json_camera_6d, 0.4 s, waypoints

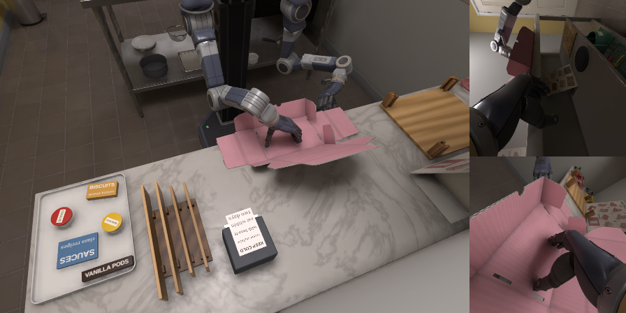R 173 -60 924, 5 69 72, 94 -27 20, 96, tips 14 -9 123, 22 107 124, 4 103 125, -12 102 122, -28 102 104. L 416 -183 1093, 16 98 8, 90 -17 41, 52, tips 15 -14 124, 21 -81 126, 4 -81 125, -13 -81 122, -27 -83 109. Base. Camera 1567, 3 -55 -83
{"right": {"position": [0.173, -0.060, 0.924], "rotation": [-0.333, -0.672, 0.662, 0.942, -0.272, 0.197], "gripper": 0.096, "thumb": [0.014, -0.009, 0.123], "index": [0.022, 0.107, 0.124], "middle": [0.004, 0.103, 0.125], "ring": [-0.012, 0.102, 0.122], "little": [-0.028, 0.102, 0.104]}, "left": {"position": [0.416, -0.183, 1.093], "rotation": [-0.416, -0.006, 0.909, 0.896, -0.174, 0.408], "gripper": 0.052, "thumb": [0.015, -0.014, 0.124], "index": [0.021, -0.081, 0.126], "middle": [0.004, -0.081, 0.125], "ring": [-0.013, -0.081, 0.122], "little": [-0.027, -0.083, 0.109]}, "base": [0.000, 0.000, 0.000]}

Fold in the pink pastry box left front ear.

{"right": {"position": [0.171, -0.051, 0.937], "rotation": [-0.333, -0.683, 0.650, 0.942, -0.265, 0.204], "gripper": 0.082, "thumb": [0.018, -0.005, 0.124], "index": [0.021, 0.101, 0.125], "middle": [0.004, 0.100, 0.127], "ring": [-0.012, 0.103, 0.122], "little": [-0.028, 0.101, 0.104]}, "left": {"position": [0.427, -0.203, 1.035], "rotation": [-0.402, -0.055, 0.914, 0.910, -0.132, 0.393], "gripper": 0.052, "thumb": [0.015, -0.013, 0.125], "index": [0.021, -0.080, 0.126], "middle": [0.004, -0.081, 0.125], "ring": [-0.013, -0.081, 0.122], "little": [-0.028, -0.083, 0.109]}, "base": [0.000, 0.000, 0.000]}
